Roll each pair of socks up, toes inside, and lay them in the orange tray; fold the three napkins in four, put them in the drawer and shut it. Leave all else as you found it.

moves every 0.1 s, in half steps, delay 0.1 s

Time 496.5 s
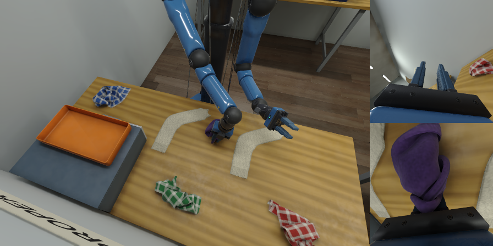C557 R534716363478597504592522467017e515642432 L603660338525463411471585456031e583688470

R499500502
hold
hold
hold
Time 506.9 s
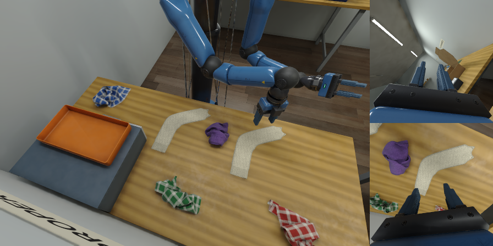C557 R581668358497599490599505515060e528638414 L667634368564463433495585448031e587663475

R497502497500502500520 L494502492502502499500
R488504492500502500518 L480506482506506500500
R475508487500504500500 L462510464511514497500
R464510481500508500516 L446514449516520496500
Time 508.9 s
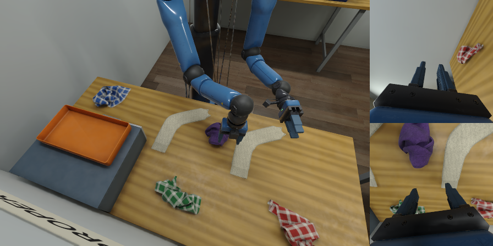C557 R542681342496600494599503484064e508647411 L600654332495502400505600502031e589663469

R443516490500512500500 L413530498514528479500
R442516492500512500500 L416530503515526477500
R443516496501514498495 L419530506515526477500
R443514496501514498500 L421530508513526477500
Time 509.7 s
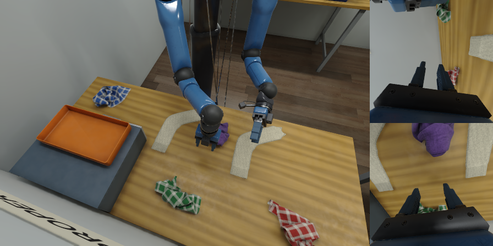C557 R517688339496600497594503465055e496652414 L564668335463530412542590513031e588663466

R443514504501514498500 L434532527511526476503
R442514506500514500500 L435532529511526476500
R443514509500514500495 L439532530511528476500
R443514511502514501500 L443530533509528476500
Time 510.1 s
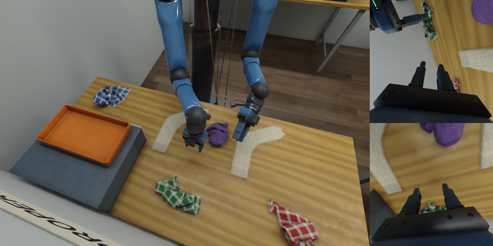C557 R504691340497600497589502455050e491654417 L550675341454545424560579510031e587663464

R444516513502514499500 L446530536509526477500
R444514513501514498500 L449532539509526477500
R444514515500514500495 L451530540509528476500
R445514518500514500500 L455528541509528476500
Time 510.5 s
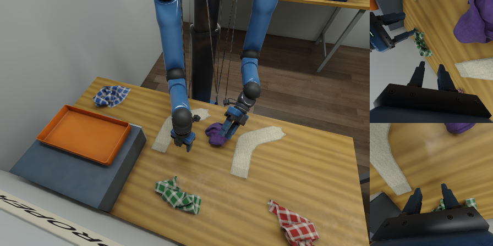C557 R492694343498600498584501446045e486656420 L538682349449558437575566501034e586663463

R446514520501514498500 L458528544509526476500
R446512520501514498500 L462528545509526476500
R446512522500516500495 L466526546509526476500
R447514524502516501500 L468524547509528476500
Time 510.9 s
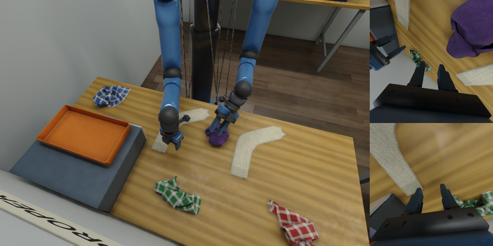C557 R480697347499600499578500437040e482658425 L529689358450572452585552488034e584662461

R449512525502514499500 L472524548509528477500
R451514527501514498500 L474522549509526477500
R457516525500514500496 L477520552507526475500
R467520522500512500500 L479518550507528475500
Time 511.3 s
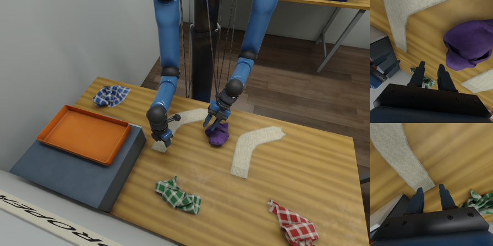C557 R469701353500600500570500428036e479659430 L523694369455583466589537473034e582662460

R475526516500508500500 L483516551509528477500
R487532509500504500500 L488516551509526477500
R497536503 L489514551507526475500
R500538500 L491512552507528475500
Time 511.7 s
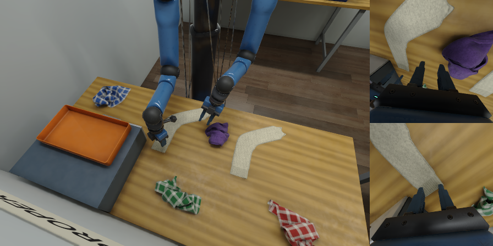C557 R464707356500600500566500425036e478660433 L520698380466592479587523457034e580662459

R500536500 L493508552509528476500
R499532502 L496506551509526476500
R500526500 L498504549509526476500
R500518500 L500502550509526476500
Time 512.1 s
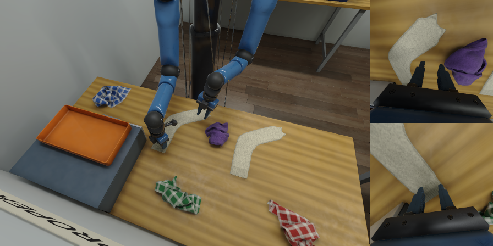C557 R464715356500600500566500425036e478660434 L518699392481598491580510440034e577661458

R500508500 L503504549509524477500
L502510542508522479500
L503524532504518485503
L502542521503510490500
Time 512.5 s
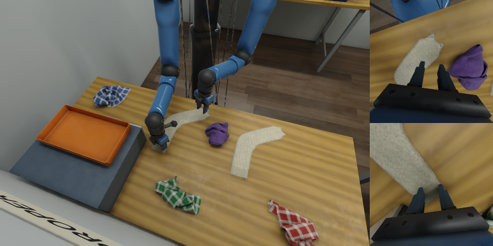C557 R464716356500600500566500425036e478660434 L519701401496600499569501427034e575661458

L501556513502506494500
L501558504
L502550501
L502534501
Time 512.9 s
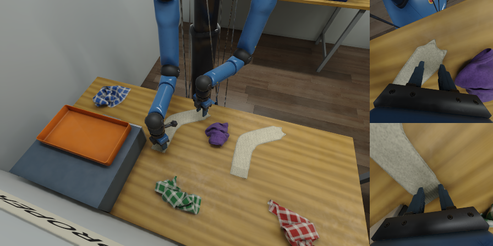C557 R464716356500600500566500425036e478660434 L519713404500600500566500424037e575661460

R500500500 L500518500
hold
hold
hold
hold
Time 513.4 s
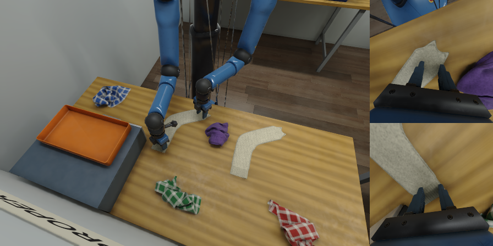C557 R464716356500600500566500425036e478660434 L519717404500600500566500425037e576661460

R500502500 L500502500
R500508500 L500508500
R500514500 L500512500
R500514500 L499512502
R500512500 L499508502
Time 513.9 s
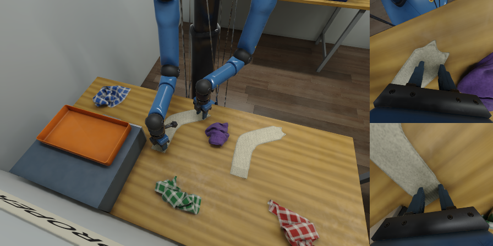C557 R464718356500600500566500425036e478660434 L519718403500600499566500425037e576661460

R500508500 L500504500500500500497
R499508502
hold
R500506500 L500502500502500501496
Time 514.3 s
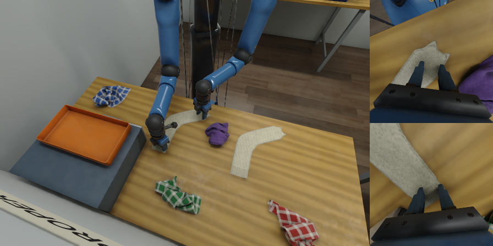C557 R464719356500600500566500425036e478660434 L519719404500600499566500425037e576661460

L500504500
R499506502500500500493 L500504500500500500497
R497506503 L498504501
R496506505500500500490 L497504503501500498492
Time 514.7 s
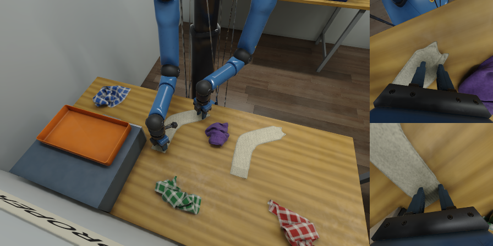C557 R464719356500600500566500425036e478660434 L519719404499600500566500425030e576661460

R496506507501500498494 L494504505
R494506507502500499490 L494504505500500500495
R493506509 L496504507
R496506507500500500495 L496504507500500500493
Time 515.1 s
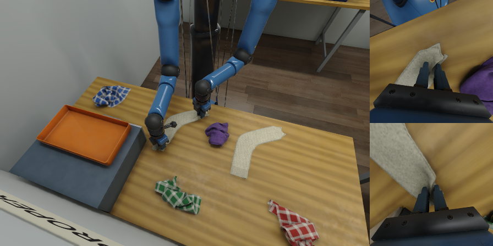C557 R463719356500600500566500425016e478661435 L518719405500600500566500425018e575661460

R495506509 L494504507
R495506509502500501497 L494504507500500500497
R495508509 L494504507
R496508505500500500495 L496506505500500500495
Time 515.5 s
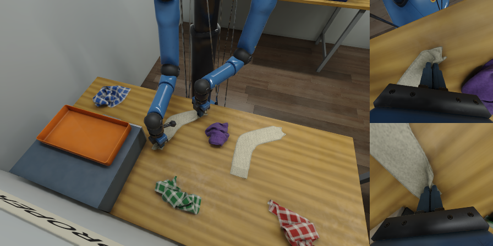C557 R462719358500600500566500425006e478661436 L517719406500600500566500425006e575661461

R496506505
hold
L500508500
hold
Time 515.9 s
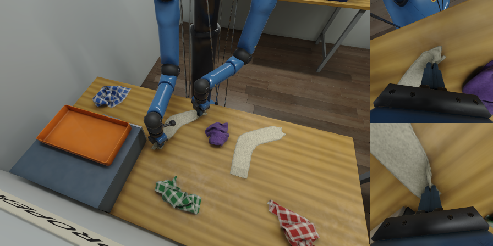C557 R462719358500600499566500425004e478661437 L517719406499600499566500425003e575661461

hold
hold
L499506502
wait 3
R499504502
R499502502 L500502500
R499496502502500499500 L500496500
R499488502 L500490500
R500480500498502499500 L500480500
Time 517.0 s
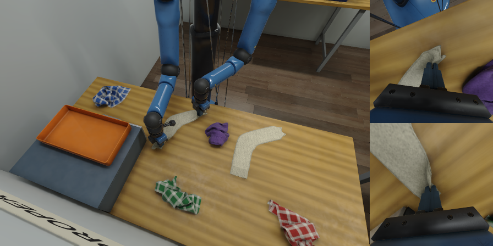C557 R462719358500600500566500425004e478661437 L517719406500600500566500425003e575661461

R500472500496502501500 L500472500497500503500
R502462499493500502500 L501462498494500507500
R503454497491500502500 L502454499494500507500
R505446497489500501500 L505448497491500508500
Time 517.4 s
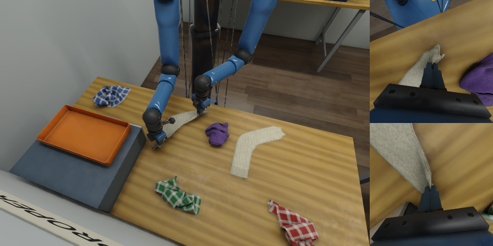C557 R462713358500600497566498425004e478661438 L517713406497600497566500425003e577662462

R506442495487500502500 L506444495489500509500
R506438493487500502500 L506438493489500509500
R506434493485500502500 L506434493488500511500
R506434493483500501500 L506434493488500511500
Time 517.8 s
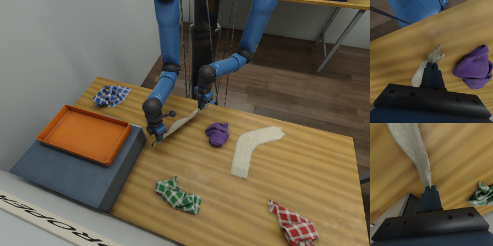C557 R463700357498599488566492425004e479662440 L518700405490599490566499425003e579662464

R506434493483500501500 L506434493487500511500
R510438493485500500500 L510440493487500509500
R518446495488500499500 L516446494490500507500
R528456498490500499500 L526456497490500505500
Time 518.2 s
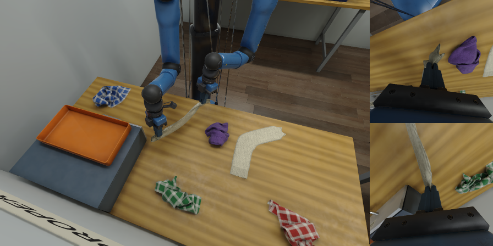C557 R465686356497597476566483427004e479662442 L519686404482596480566497425003e582663466

R535468500492500500500 L535466500493500502500
R548478501494500498500 L547478503496500501500
R557486504497500497500 L555488505496500501500
R563494506497498497500 L562494507496500499500
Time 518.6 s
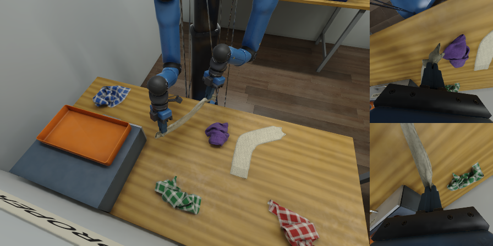C557 R472678355498595470566478428004e480662442 L527678403480595475566495425003e585663469

R567498507499498496500 L566498509497500497500
R569500507 L566500509
R567500505499500496500 L567500507499498498500
R567502507500500494500 L567500507497498495500
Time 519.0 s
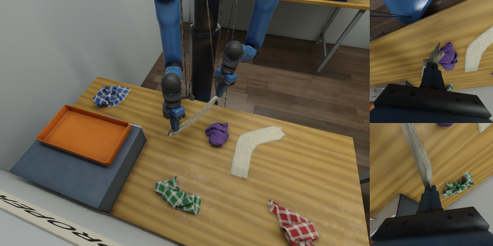C557 R487677357500595469566477428004e482662444 L541678405480594473566493425003e592663478

R567502507500498492500 L566502509
R567500507500498492500 L566502509500500494500
R567498507500498492500 L566500509498498493500
R567500505502498494500 L567500507498498493500
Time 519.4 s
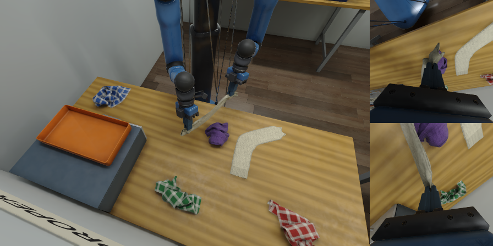C557 R502678358504595469565474429004e484662444 L556678407483595472566490426003e594662487

R567500505502498494500 L567500507498498491500
R567500505502500492500 L567500507498498491500
R566502502504500493500 L565502504500498492500
R561506497506498495500 L561506497501500490500
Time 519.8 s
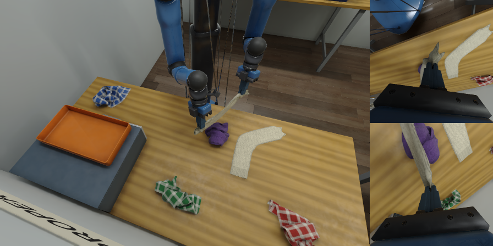C557 R517678359509595470564472429004e487662442 L571678408489595470567485427003e593660494

R558510487505498497500 L556510487501500490500
R552516478504500499500 L552518478502498492500
R548520470506500500500 L548522472502498492500
R541522466512500501500 L540524468502498492500
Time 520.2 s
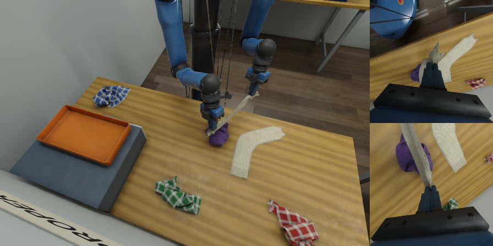C557 R529680357511596474564474428004e491660436 L583680406494596472566482427003e589661494

R535522466514500502500 L535522464505498491500
R527520470515500504500 L528520468504500493500
R519516476515500506500 L519516476504500495500
R513510485511500505500 L515510485506500495500
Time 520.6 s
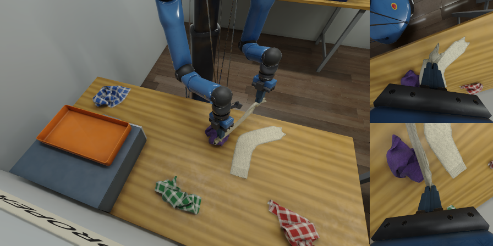C557 R537685350508598484565483426004e498656425 L591685399500597475566481427003e587662487

R509504492506500502500 L509504492507500498500
L503502497
R500500500
hold
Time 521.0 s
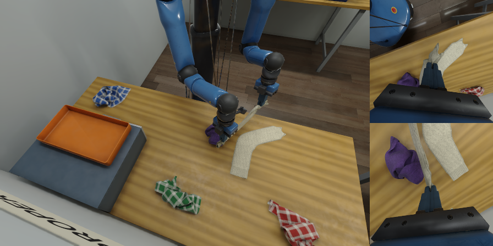C557 R540687348506599490565489425003e500654420 L593687397502598478565483426003e587663482

hold
hold
hold
R501502498504500501500 L501502498502500499500
R503506497505500504500 L503506497
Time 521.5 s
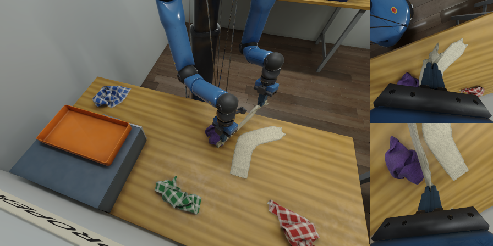C557 R539687348506599490565489425003e500654420 L593687397502598478565483426003e587663482

R507512491507500504500 L506512493504500501500
R510518488507500504500 L509518490504500501500
R510522486505500504500 L512522487504500499500
R513524485 L515524485
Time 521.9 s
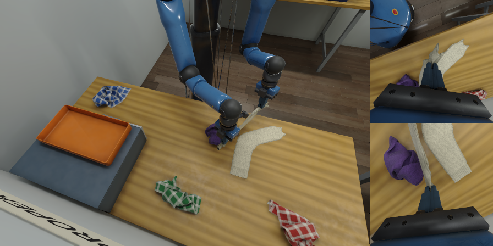C557 R541690345503600495565495425003e502652417 L595690395502598481565485426003e587663480

R515526485503500503500 L515524484504498499500
R515524484503498503500 L513524483506500500500
R515522484504498501500 L513524483506500500500
R516522482504500501500 L515524484506500500500
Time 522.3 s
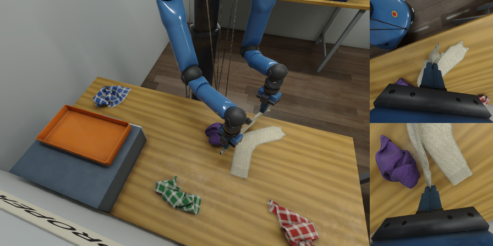C557 R544696342501600498566498425003e505649413 L598696391502599485566488425003e588663476

R516524482503500503500 L516522482508500500500
R516522482 L516522482508500500500
R516522482 L515522484508500500500
R515522484 L516522482508500500500
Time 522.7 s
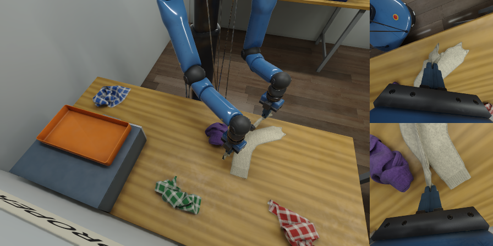C557 R548701338500600500566500425003e508645408 L601701387502600492566493425003e588663469

R515522484 L516522482506500500500
R516524482499500498500 L516522482506500502500
R516522480495500496500 L518522482506500502500
R516520482493502496500 L518522482
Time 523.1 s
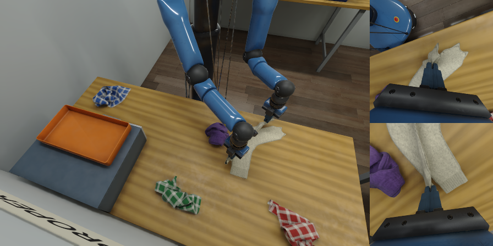C557 R551706334501600499566499425003e511641404 L605706383501600497566497425003e590663463

R516518482491502495500 L516520482502500499500
R518518480490500493500 L516518482502500501500
R518518480488500492500 L518518480502500501500
R518518480488500492500 L519518478
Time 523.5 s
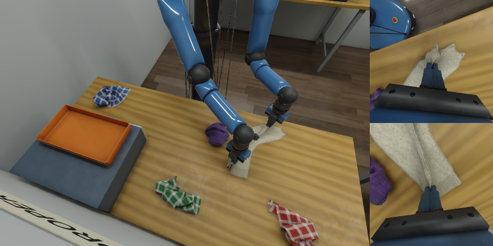C557 R555711330505600492566491425003e512639402 L609711379500600499566499425003e591662458

R519520478489500495500 L519518478
R519518478491500495500 L518518480
R516516482490500493500 L516516482
R513514485490500493500 L513512485
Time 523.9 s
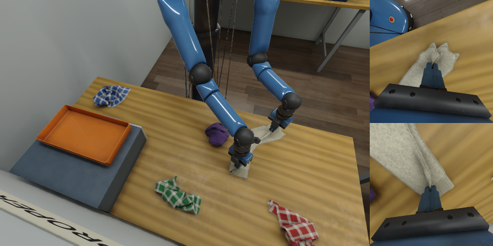C557 R559715325509598485565483426003e514637401 L613715374500600500566499425003e593661453

R509510490491500495500 L509508490
R506504493491500495500 L506504493
R503502497
L500500500
